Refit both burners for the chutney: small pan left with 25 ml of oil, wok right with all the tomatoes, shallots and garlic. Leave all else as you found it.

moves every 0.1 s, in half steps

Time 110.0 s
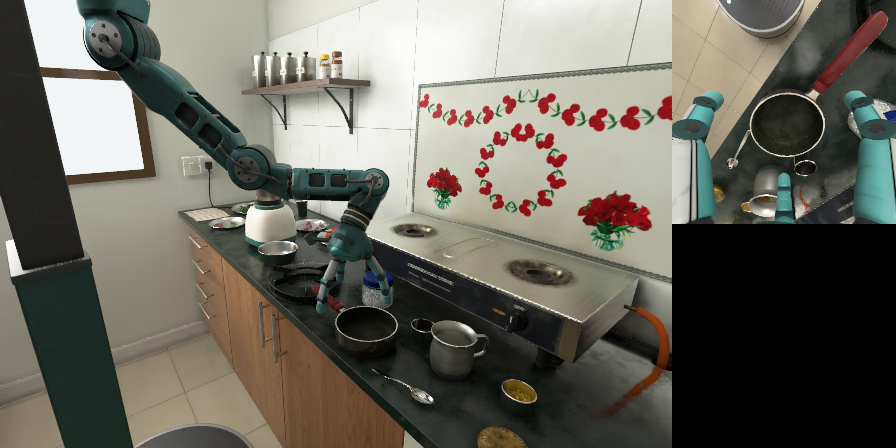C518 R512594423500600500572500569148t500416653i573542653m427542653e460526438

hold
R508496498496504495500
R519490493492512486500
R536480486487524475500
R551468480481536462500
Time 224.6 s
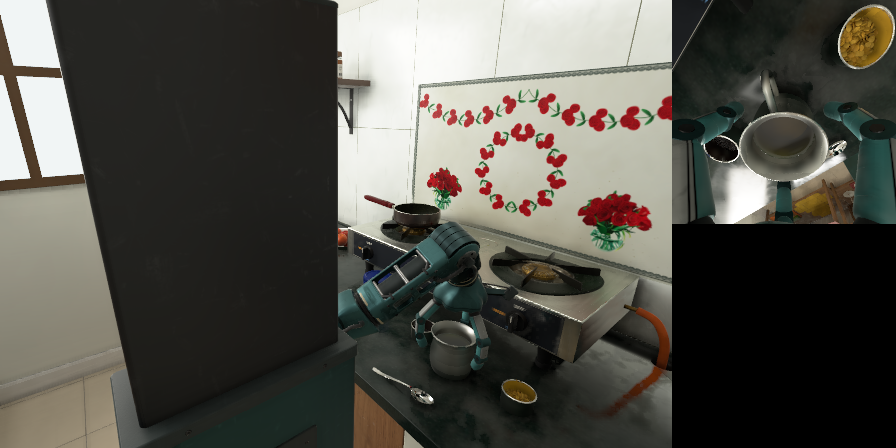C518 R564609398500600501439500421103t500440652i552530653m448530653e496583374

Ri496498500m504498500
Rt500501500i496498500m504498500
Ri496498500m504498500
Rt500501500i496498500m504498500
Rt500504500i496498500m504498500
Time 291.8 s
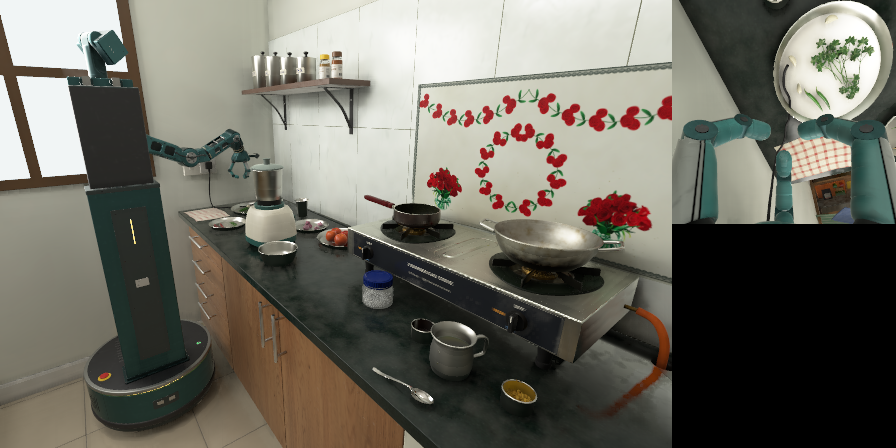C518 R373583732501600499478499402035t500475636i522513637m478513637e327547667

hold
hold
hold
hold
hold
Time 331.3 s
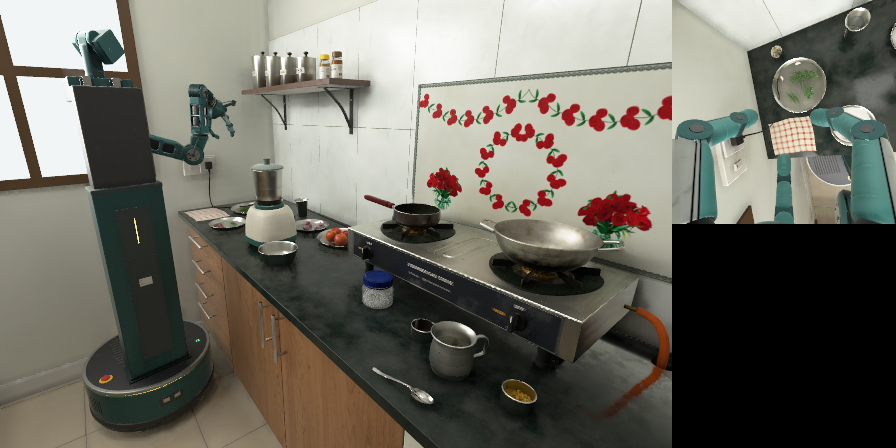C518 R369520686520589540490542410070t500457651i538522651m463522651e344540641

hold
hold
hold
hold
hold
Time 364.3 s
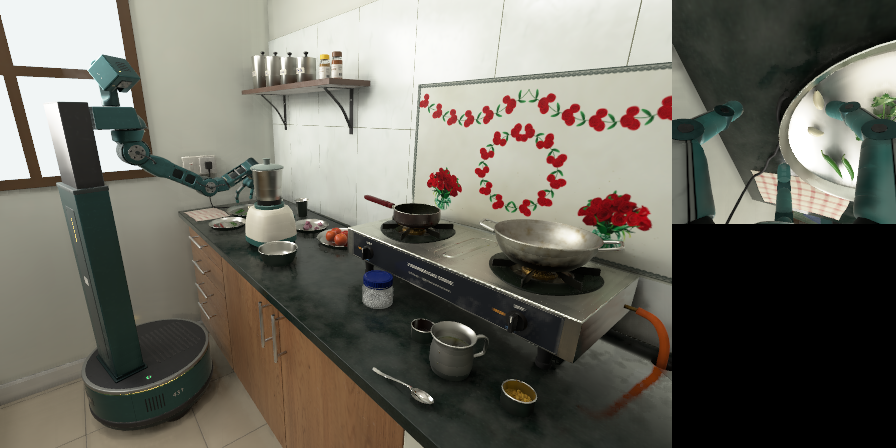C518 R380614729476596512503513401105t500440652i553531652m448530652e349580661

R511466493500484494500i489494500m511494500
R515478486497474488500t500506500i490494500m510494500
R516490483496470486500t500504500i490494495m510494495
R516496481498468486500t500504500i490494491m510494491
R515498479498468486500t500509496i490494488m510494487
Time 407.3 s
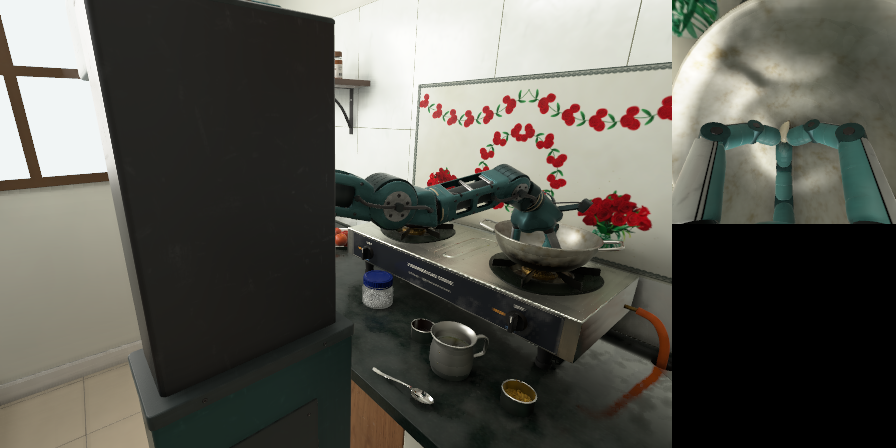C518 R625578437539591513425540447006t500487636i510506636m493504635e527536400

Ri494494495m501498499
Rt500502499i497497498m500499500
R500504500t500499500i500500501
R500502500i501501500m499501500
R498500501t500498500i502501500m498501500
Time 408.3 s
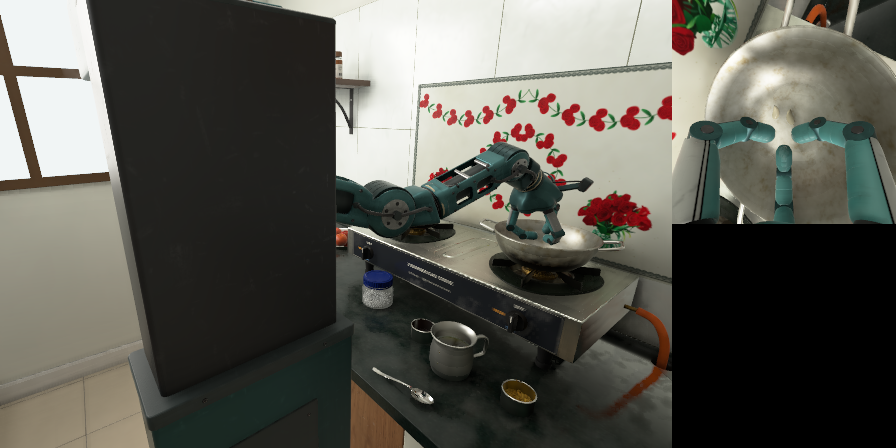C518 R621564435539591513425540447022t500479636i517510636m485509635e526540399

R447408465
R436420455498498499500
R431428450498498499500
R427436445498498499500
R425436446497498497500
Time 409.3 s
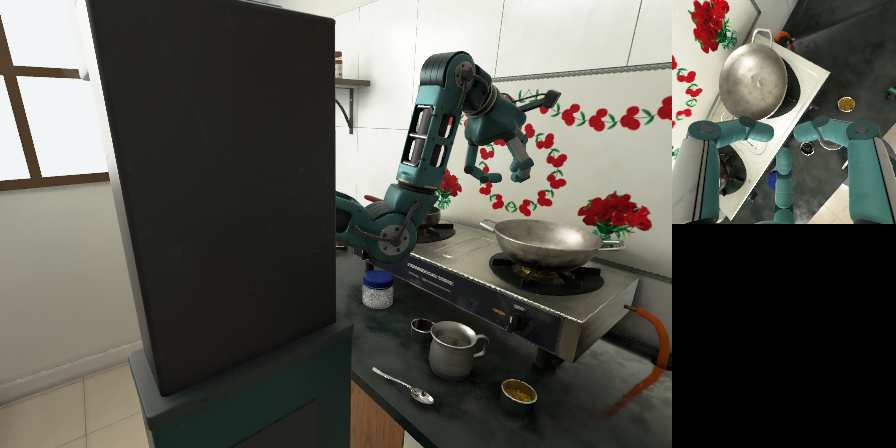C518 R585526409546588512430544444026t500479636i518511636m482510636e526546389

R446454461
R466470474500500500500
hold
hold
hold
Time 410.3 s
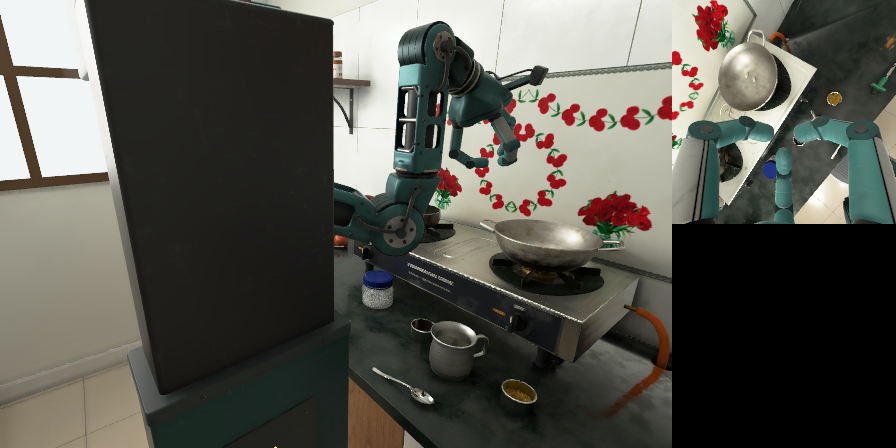C518 R576520405546588512430544444026t500479636i518511636m482510636e527542387

R497498503 B517500500
B522500499
B526500499
B531500499
B534500499
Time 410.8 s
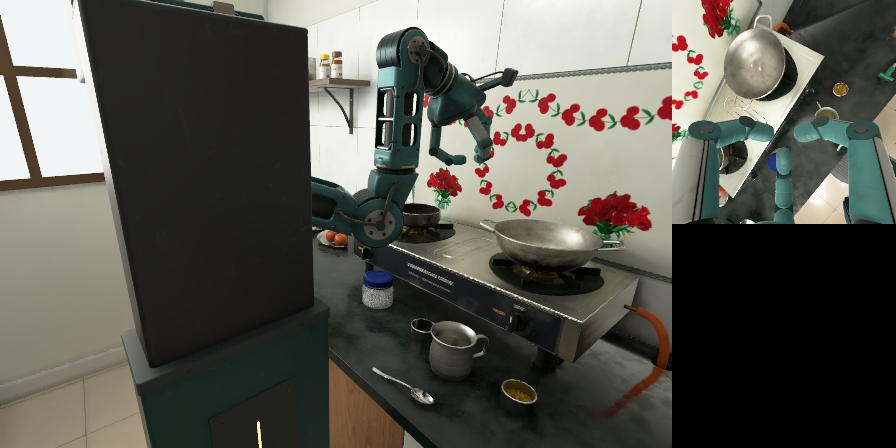C518 R569519414546588512430544444026t500479636i518511636m482510636e520542397

B538500499
B541500499
B545500499
B549500499
B552500499
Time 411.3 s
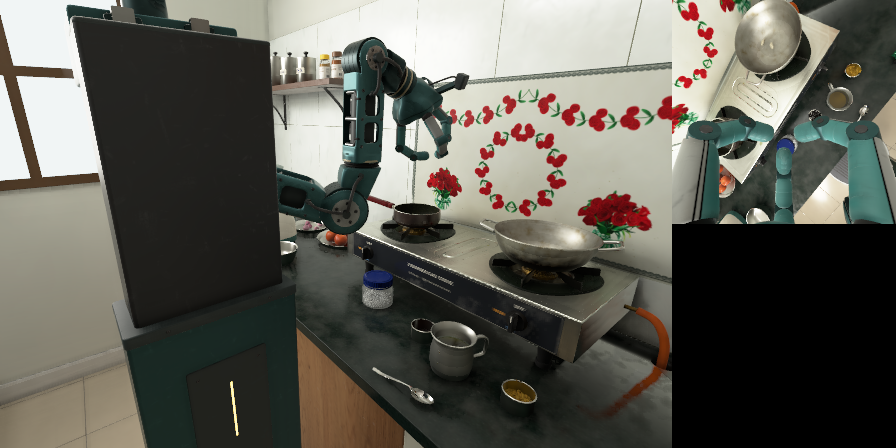C518 R555519432546588512430544444026t500479636i518511636m482510636e506542415

B555500499
B558500499
B561500499
B563500499
B565500499
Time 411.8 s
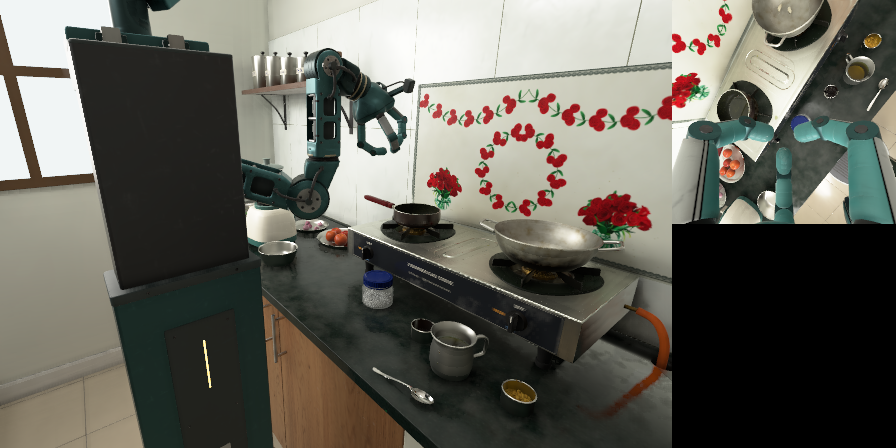C518 R536519457547588511430544444026t500479636i518511636m482510636e487542440

B568500499
B570500499
B572500498
B573500498
B574500498
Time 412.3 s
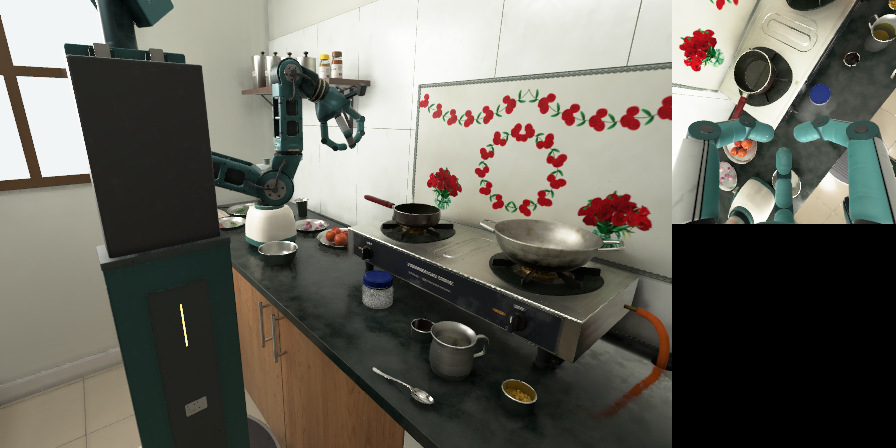C518 R513519487547588511430544445026t500479636i518511636m482510636e464542469

B575500499
B576500499
B577500499
B577500498
B576500498
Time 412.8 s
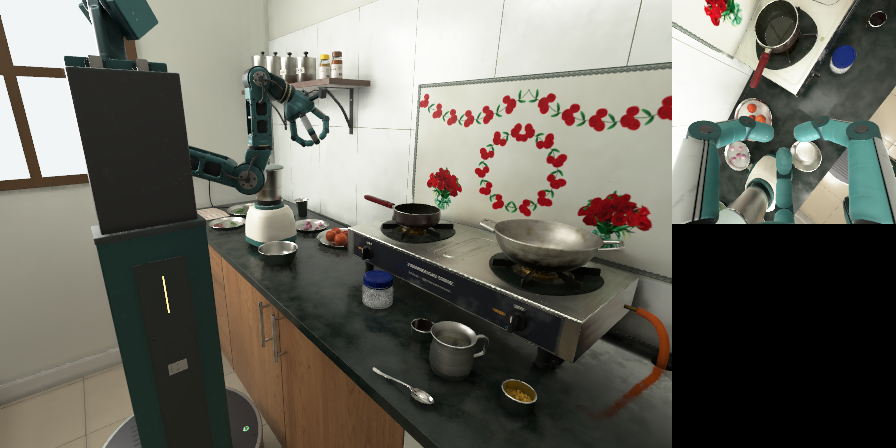C518 R488519519547588511429544445026t500479636i518511636m482510636e440542502

B577500498
B576500499
B575500499
B574500499
B573500498
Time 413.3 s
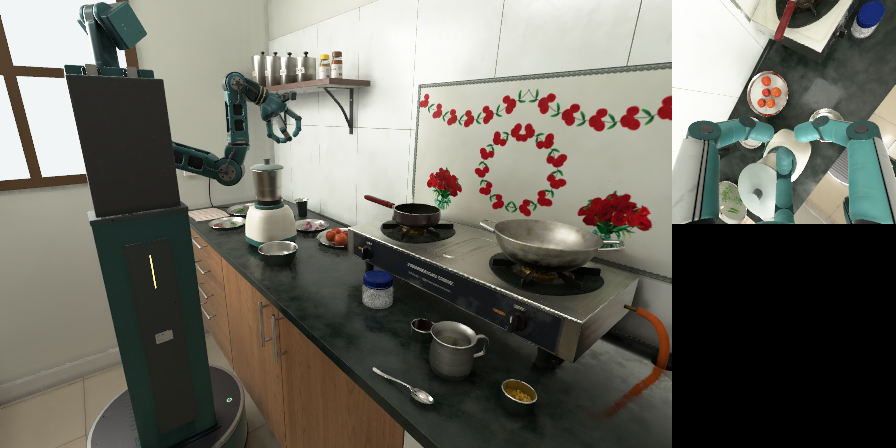C518 R464519551547588511429544445026t500479636i518511636m482510636e415542534

B573500498
B570500498
B568500499
B565500499
B564500499
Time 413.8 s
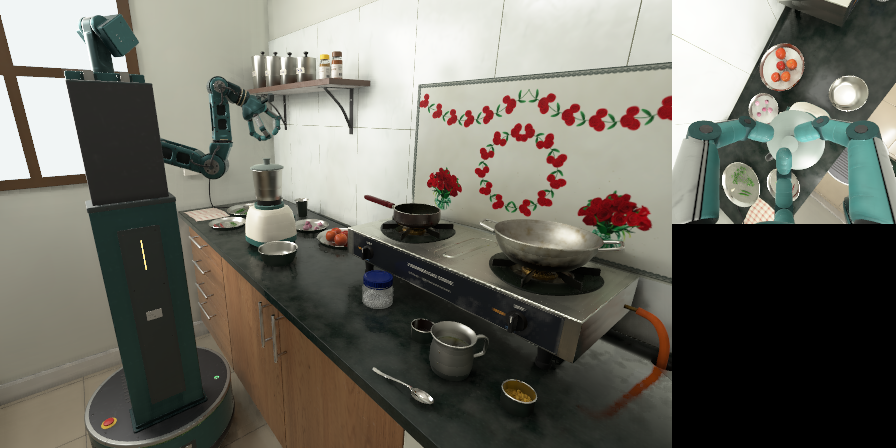C518 R442519581547588510429544446026t500479636i518511636m482510636e393542564

B562500499
B559500499
B556500499
B552500499
B549500499
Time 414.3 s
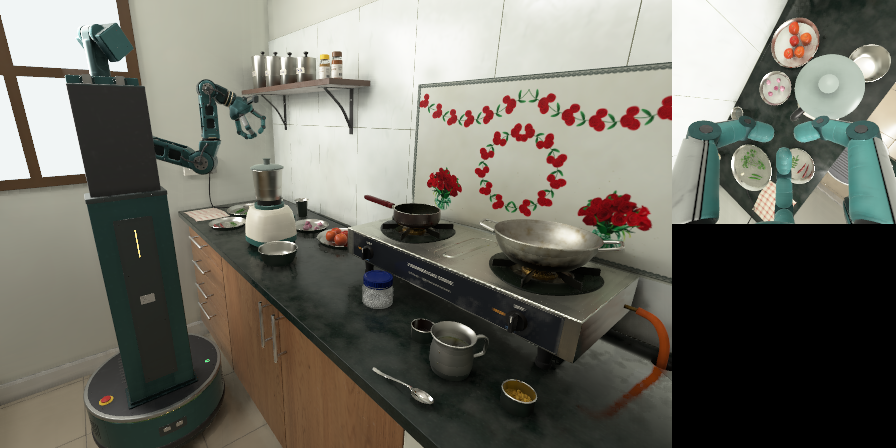C518 R424519606547588510429544446026t500479636i518511636m482510636e375542589

B546500499
B542500499
B539500499
B535500499
B531500499
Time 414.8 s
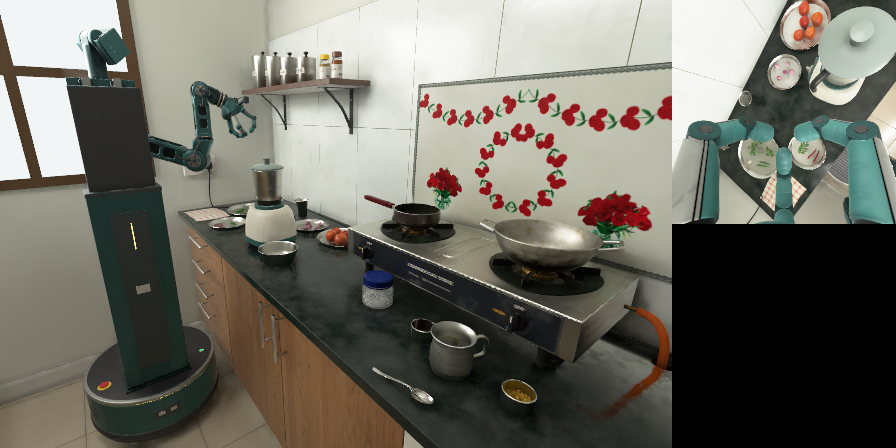C518 R411519623547588510428544446026t500479636i518511636m482510636e362542607

B527500500
B523500500
B518500500
B514500500
B510500500
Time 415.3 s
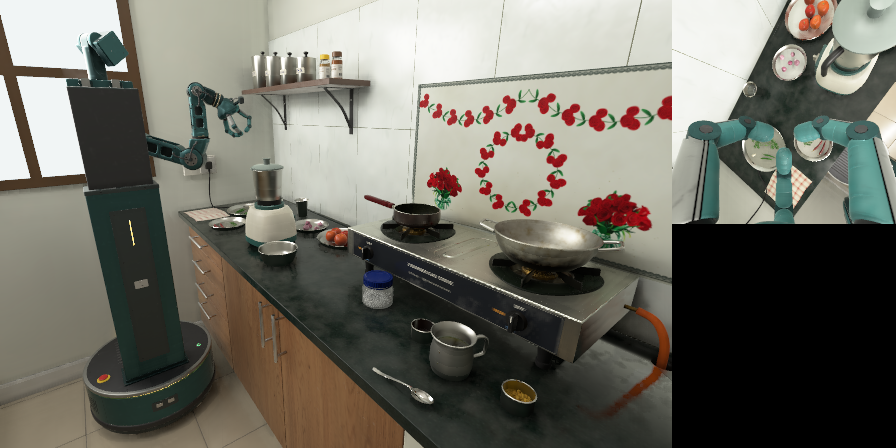C518 R404519633547588510428544446026t500479636i518511636m482510636e355542616

B506500500
hold
hold
hold
hold
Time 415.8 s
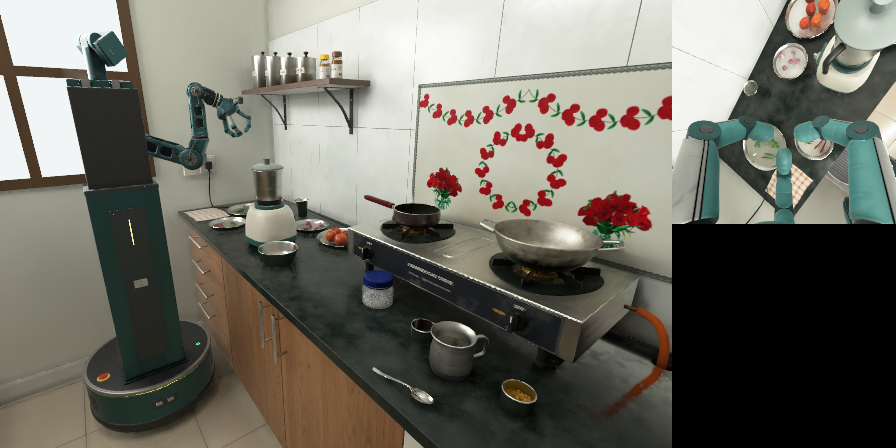C518 R404519633547588510428544446026t500479636i518511636m482510636e355542617

hold
R495516518499498502500
R489536536497494505500
R486556556496490507500
R483570569494490510500
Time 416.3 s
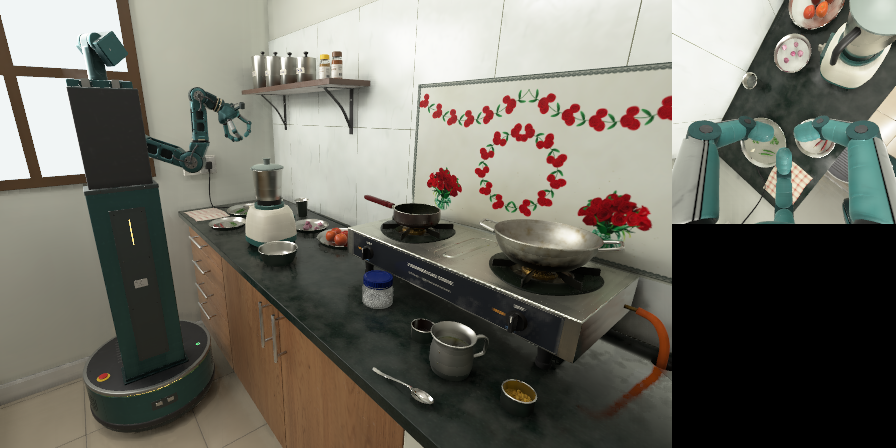C518 R402526640544589510429541443026t500479636i518511636m482510636e352547622

R481574574495490512500
R479574574495488512500
R481576574495488512500
R481576574495488512500
R480574572495488512500
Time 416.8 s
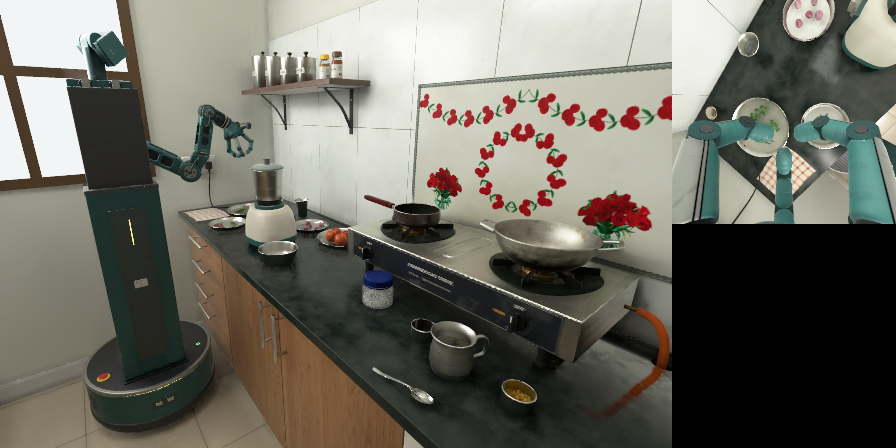C518 R397547660532594509432530433026t500479636i518511636m482510636e342559634

R481574574494488510500
R481574574494488510500
R479574574497488511500
R481574574497488511500
R481576574494488510500
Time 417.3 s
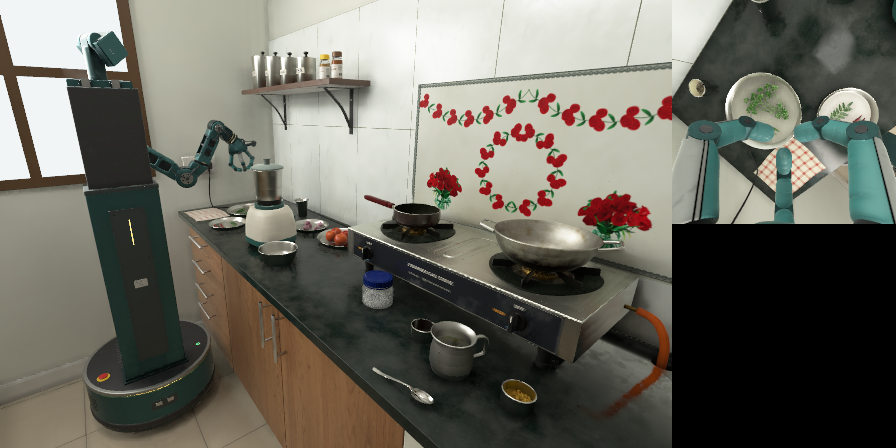C518 R391567680521597508437520425026t500479636i518511636m482510636e332566642

R481574574494488510500
R481574574497488511500
R480574572497490511500
R481574574496488509500
R481574574496488509500
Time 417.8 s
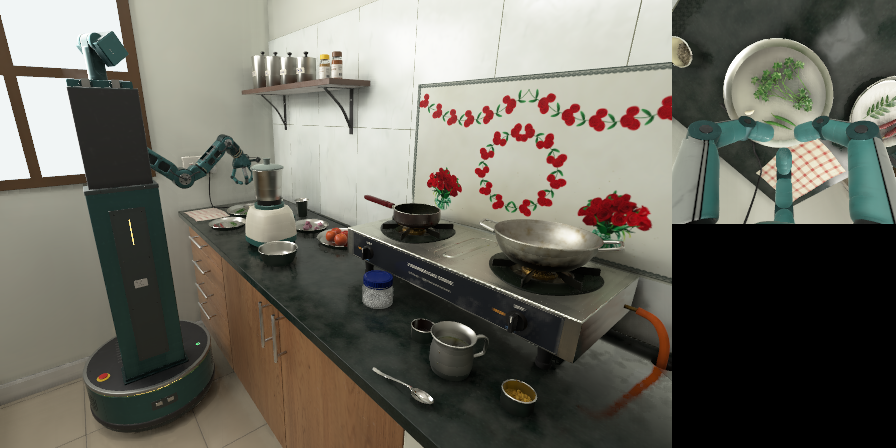C518 R385588700510599504444509418026t500479636i518511636m482510636e326568649

R480572572496488509500
R483568569496490509500
R486560562496490509500
R488546547498492507500
R492530533501496504500
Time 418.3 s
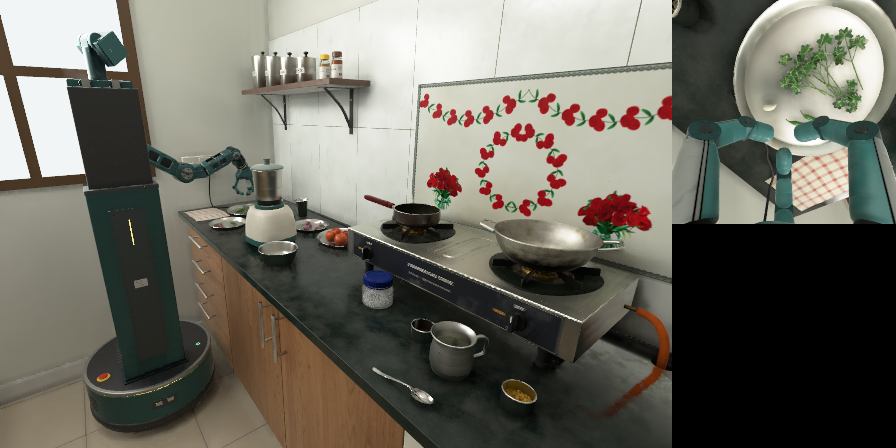C518 R381605717501600500452500412026t500479636i518511636m482510636e325563657

R495518520501498502500
R497512511
R500504506502498499500
hold
hold
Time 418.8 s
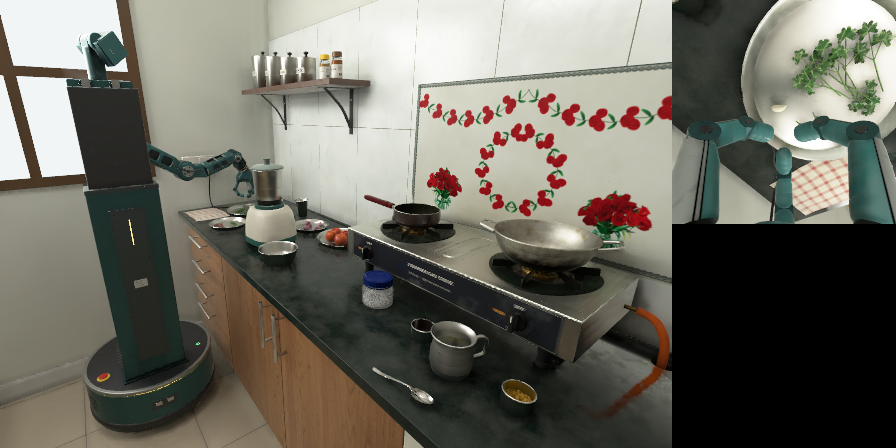C518 R380608720500600500453500412026t500479636i518511636m482510636e325561659

hold
hold
R504514505500508500500t500497500i502501500m497502500
R506530513500516500500i503502500
R508548512500516500500
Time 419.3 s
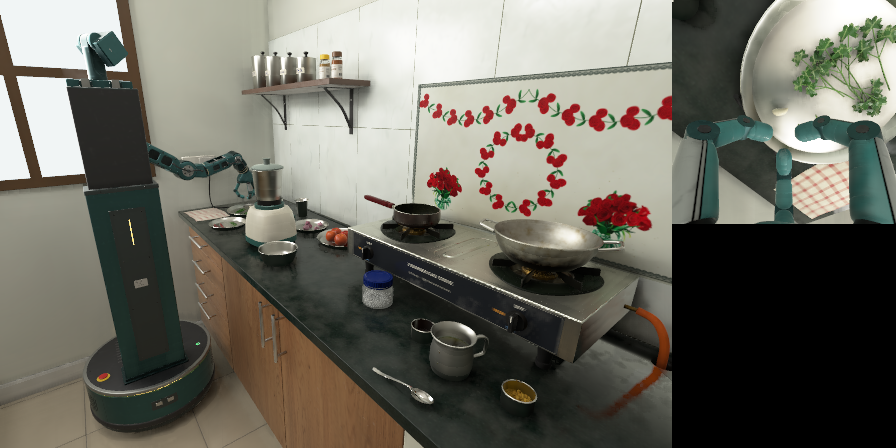C518 R381611721500600500448500415030t500477636i520511636m480511636e325560660

R508560508500510500500
R509556502
R506540500
R504524499
R501514498
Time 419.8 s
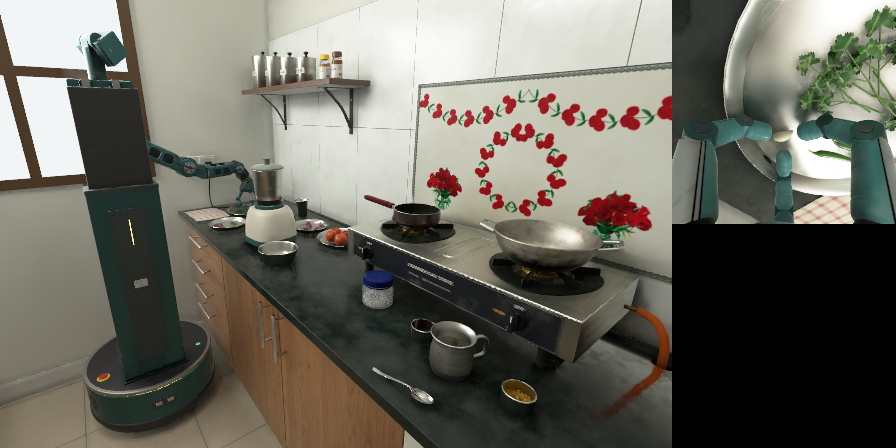C518 R383623722500600500444500417032t500476636i521512636m479512636e326557661

R500508500
Rt500499501
hold
hold
hold
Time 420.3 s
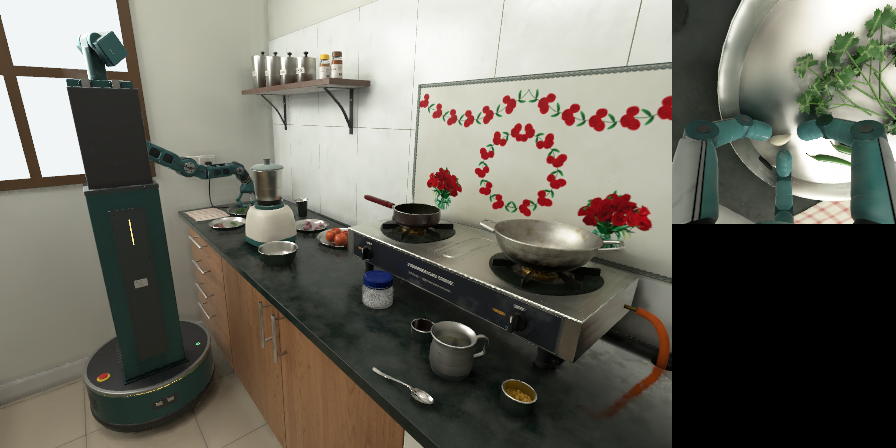C518 R383624722500600500444500417032t500476636i521512636m479512636e326557661

hold
R500502500
hold
hold
hold
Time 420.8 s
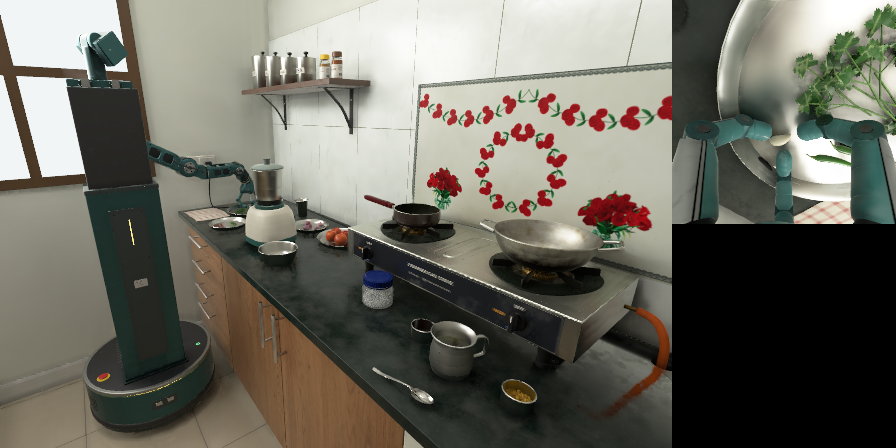C518 R383624722500600501444500417032t500476636i521512636m479512636e326557661

hold
hold
hold
hold
hold
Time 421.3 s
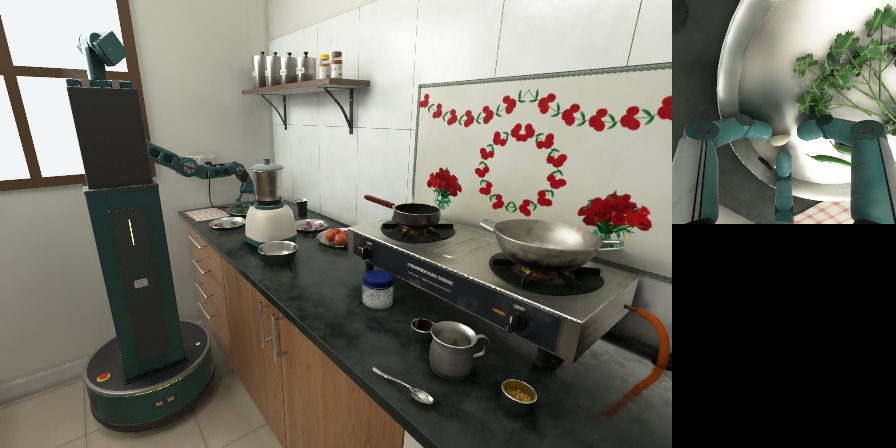C518 R383624722500600500444500417032t500476636i521512636m479512636e326557661

hold
hold
R497500505t500501500i499500500m501499500
R496500507
Rt500503499i496498498m504497498
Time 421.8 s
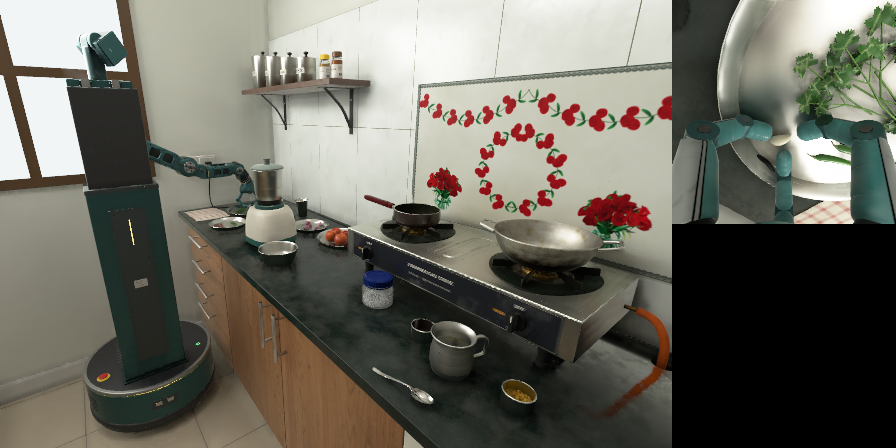C518 R382624723500600500444500417031t500477636i521512636m480512636e326557661

Rt500505497i493496496m507496496
Rt500506497i492496496m508496496
hold
Rt500497502i503502503m496502503
Ri505503504
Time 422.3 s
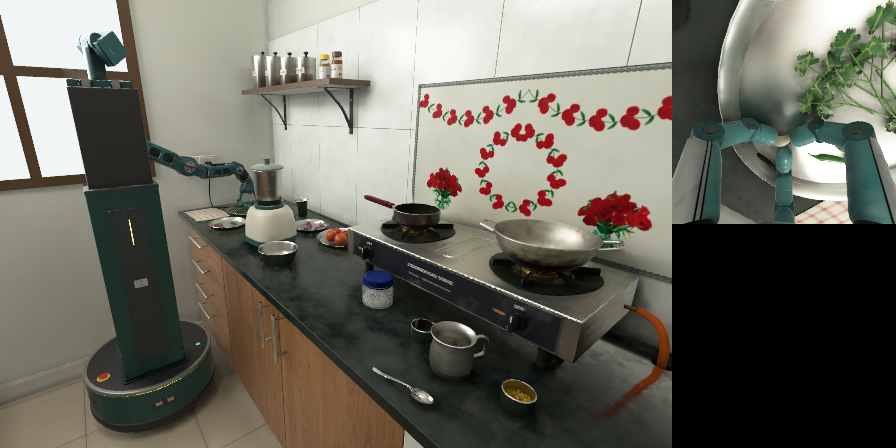C518 R382624723500600500444500417016t500482634i514508633m487508633e326557662

Rt500496503
hold
hold
hold
R499500498t500506500i496498500m504498500
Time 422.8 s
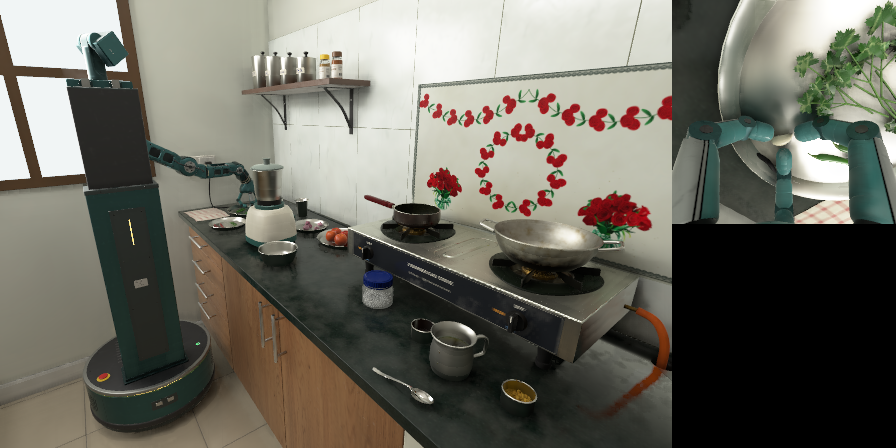C518 R382624723500600500444500417027t500478637i519511636m482511636e326557662

hold
Ri496498500m504498500
Rt500504500i496498500m504498500
R500500500t500504500i496498500m504498500
Ri496498500m504498500
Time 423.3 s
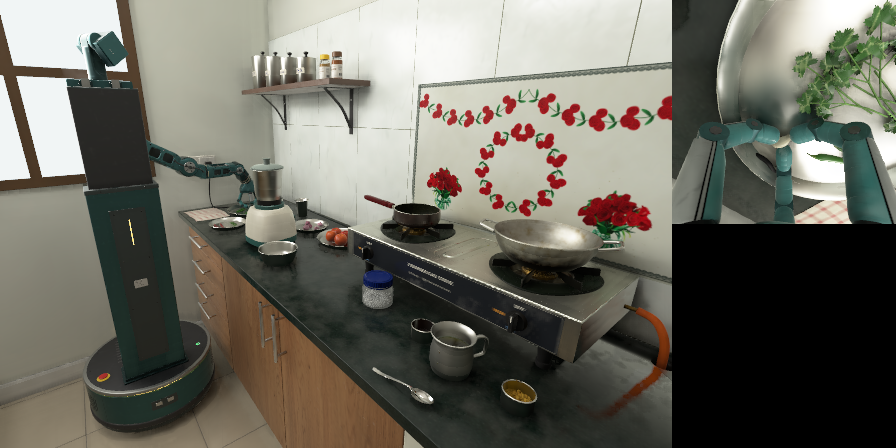C518 R382624723500600500444500417014t500486637i514508636m486508636e326557661

Rt500499500i499500500m501500500
Rt500501498i497498497m503498497
Rt500504496i494497495m506497495
Rt500506496i493496495m507496495
hold
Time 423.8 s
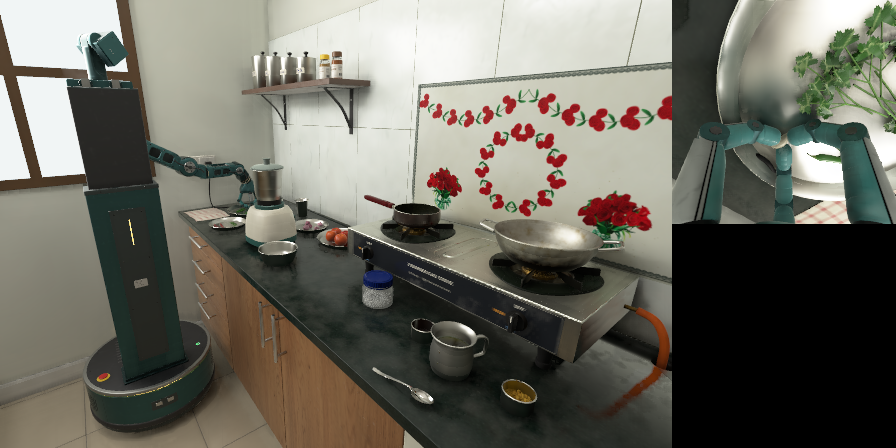C518 R382624723500600500444500417010t500487635i511506635m488507635e326557661

hold
R500486500
R499472498
R500462494m507496496
R501458487
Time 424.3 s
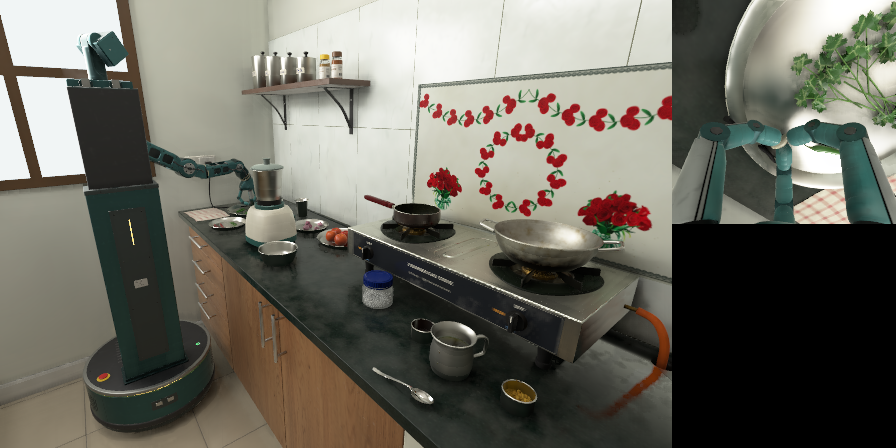C518 R382619722500600500444500417010t500487635i511506635m488507635e326559660

R503460487
R503470489
R502480491
R500488494
R499494498
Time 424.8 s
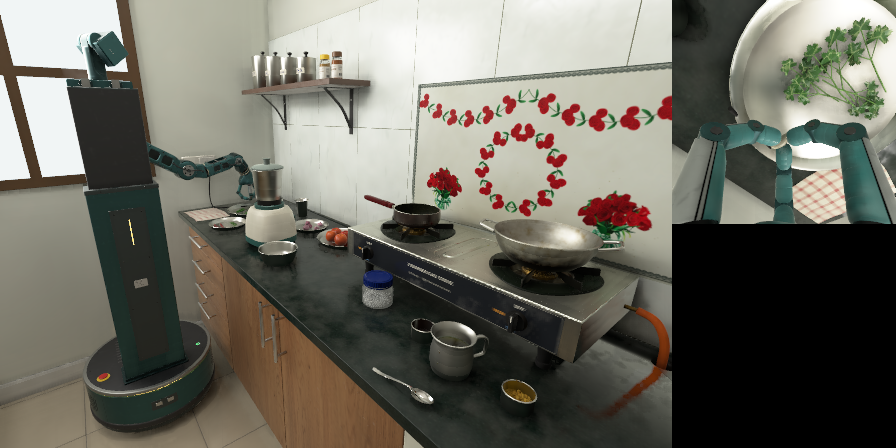C518 R383612719500600500444500417009t500487635i511506635m488507636e326560659

hold
hold
hold
hold
hold
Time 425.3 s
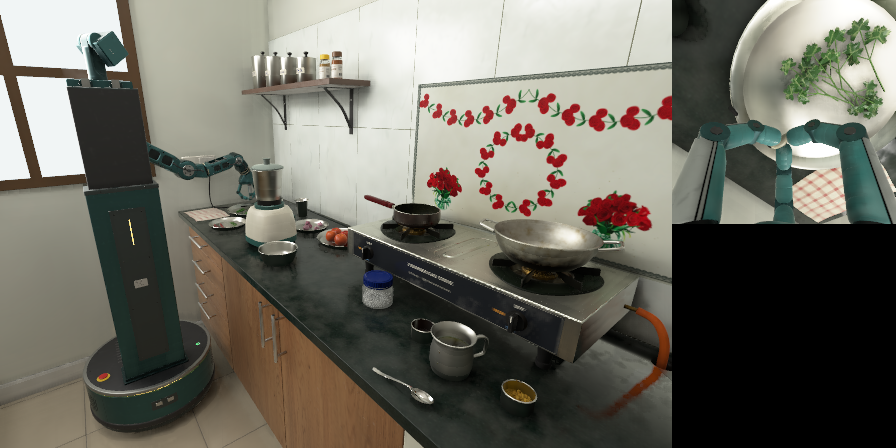C518 R383612719500600500444500417009t500487635i511506635m488507636e326560659

Rm506495495
Rm506495495
Rm506495495
Rm506495495
Rm506495495
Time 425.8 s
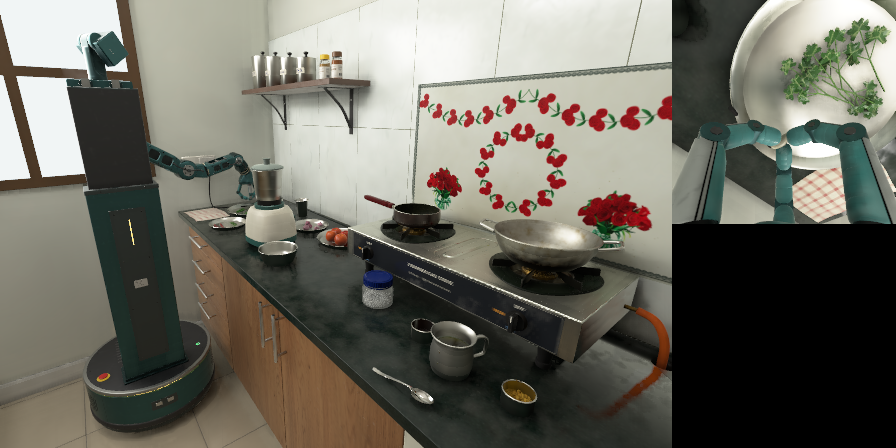C518 R383612719500600500444500417009t500487635i511506635m488507636e326560659

Rm506495495
Rt500504498m506495495
Ri496497497m506495495
R500488492501502498500i496497497m506494495
R499466482502500493500i496497497m506494495
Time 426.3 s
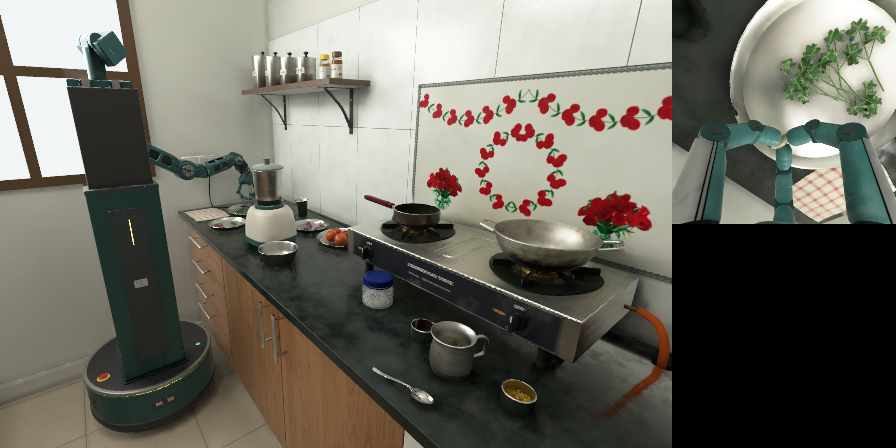C518 R383611719501600501444501417009t500487635i511506635m488507636e325561658

R498440469506500490500i496497497m506494495
R497418457508500485500i496497497m506494495
R497406451510500485500i496497497m506494495
R498402449508500485500i496497497m506494495
R498402449508500483500i496497497m506494495
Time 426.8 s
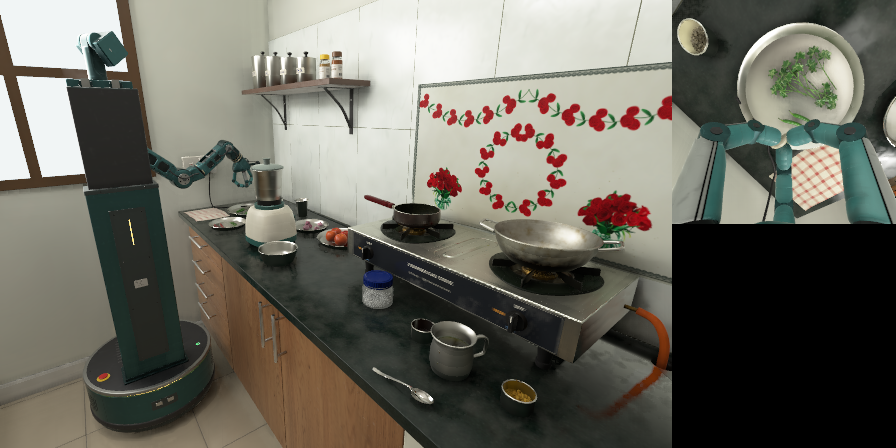C518 R383589708514599509445515418009t500487635i511506635m488507636e323569652

R499402451508498483500i496497497m506494495
R499402451508498483500i496497497m506494495
R499400451508500485500i496497498m506494495
R499400451510500485500i496497498m506494495
R499400451510500483500i496497497m506494494
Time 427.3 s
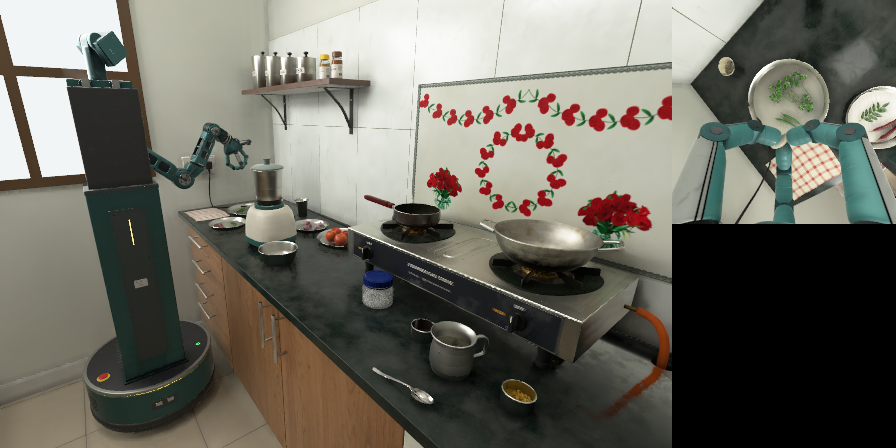C518 R383563695529594518449531420009t500487635i511506635m489507636e327568648

R499402451508500483500i497497497m506494495
R497400451508500483500i497497497m506494495
R499402451508500483500i497497497m506494495
R499402451510498485500i497497497m506494494
R499402451510498485500i497497497m506494494
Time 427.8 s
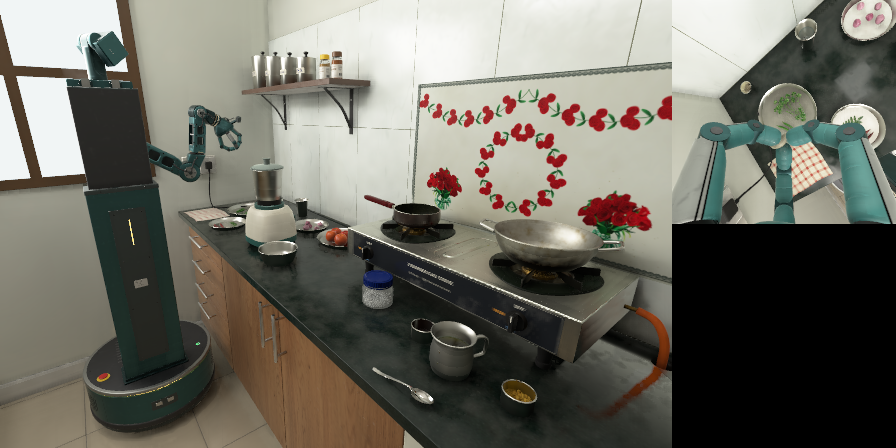C518 R382536682544586526456546423009t500487635i510506635m489507635e337559646

R499404451510500483500i497497497m505494494
R498412455508500485500i497497497m505493494
R498428461507500488500i497497498m505493495
R500452475506500490500i497497498m505493495
R499478490i497497498m505493495
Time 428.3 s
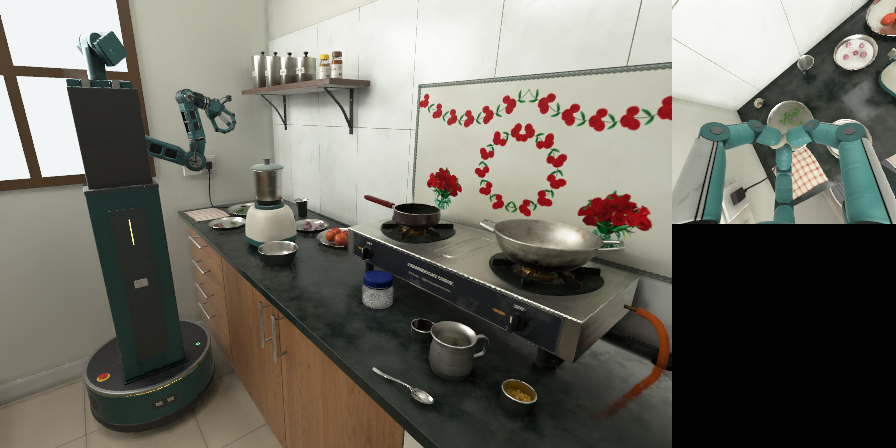C518 R382515671554577533463557427009t500487635i510506635m489507635e347547640

Ri497497498m505493495
Ri497497497m505493494
Rt500505497i498497497m505493494
Ri498497497m505493494
Ri498497498m505493495
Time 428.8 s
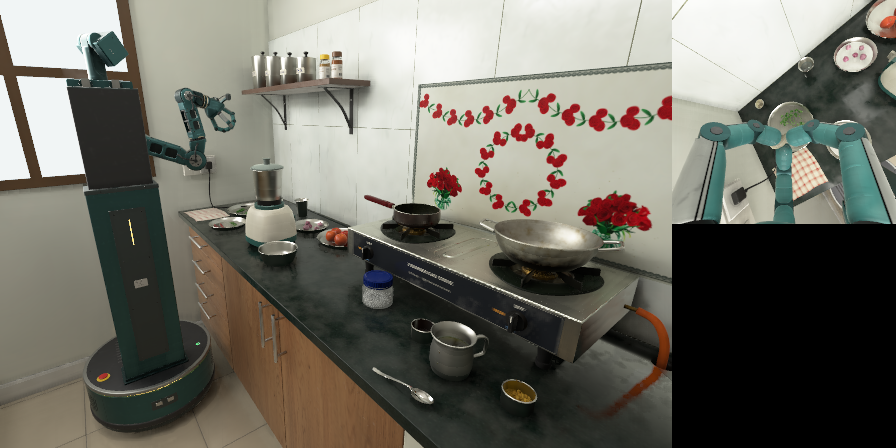C518 R382515671555577533463557427009t500487635i510506635m489507635e347546640

Rt500504498i498497498m505493495 B498500500
R500500500i498497498m505493495 B494500500
Ri498497498m505493495 B490500500
Ri498497498m505493495 B485500500
Ri498497498m505493495 B481500500
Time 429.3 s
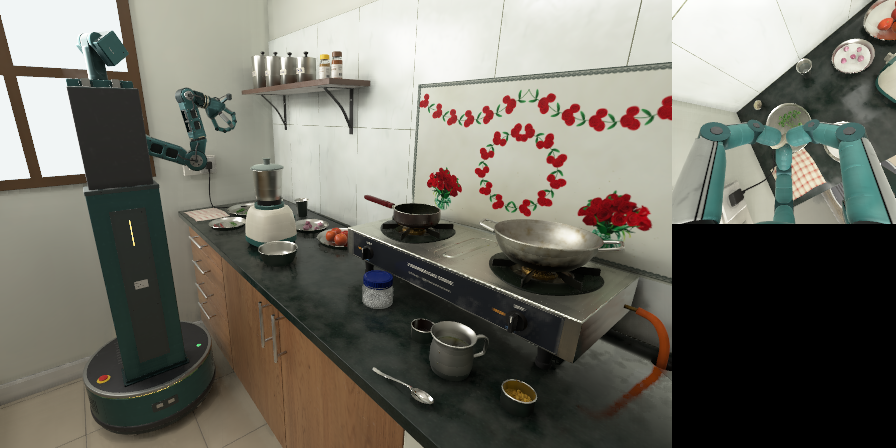C518 R384515668555577533463557427009t500487635i510506635m489507635e349546637

Ri498497498m505493495 B476500500
Ri498497498m505493495 B473500500
Ri498497498m505493495 B469500501
Ri498497498m505493495 B464500501
Ri498497498m505493495 B460500501
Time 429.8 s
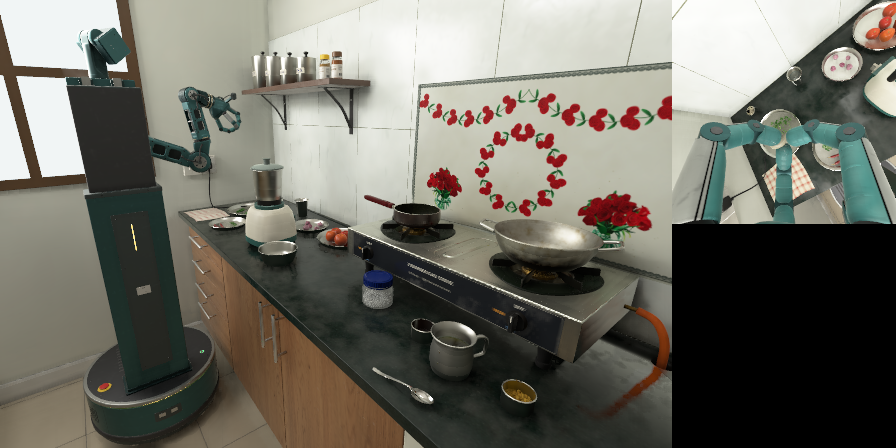C518 R393515656555577533463557427009t500487635i510506635m489507635e358546624

Ri498497498m505493495 B457500501
Ri498497498m505493494 B454500501
Ri498497498m505493494 B450500500
Ri498497498m505493494 B447500500
Ri498497498m505493495 B444500501
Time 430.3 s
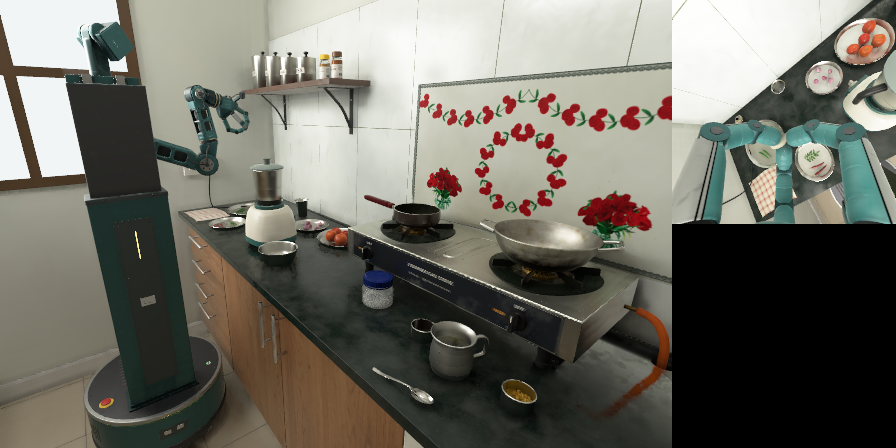C518 R408515635555577533463557427009t500487635i510506635m489507635e373546604

Ri498497498m505493495 B441500501
Ri498497499m505493495 B438500501
Ri498497499m505493495 B435500501
Ri498497498m505493495 B433500501
Ri498497498m505493495 B431500501
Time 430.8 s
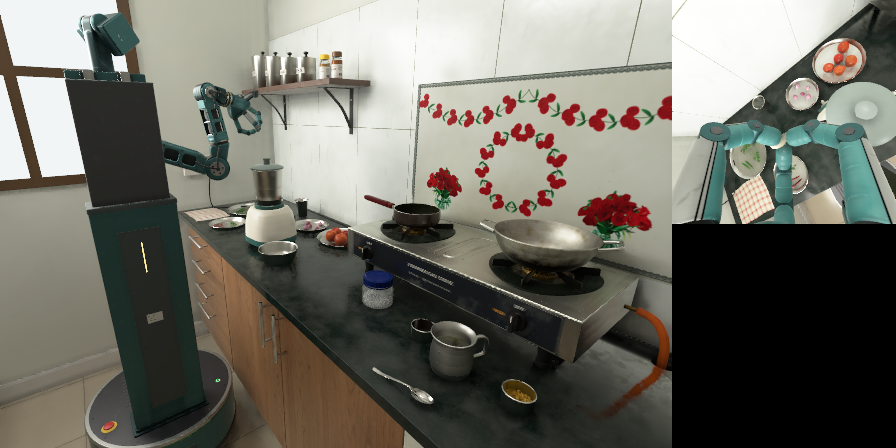C518 R428515608554577533464557427009t500487635i510506636m489507635e393546577

Ri499497498m505493495 B429500501
Ri499497498m505493495 B428500501
Ri499497498m505493495 B427500501
Ri499497498m505493495 B425500501
Ri499497498m505493495 B424500501
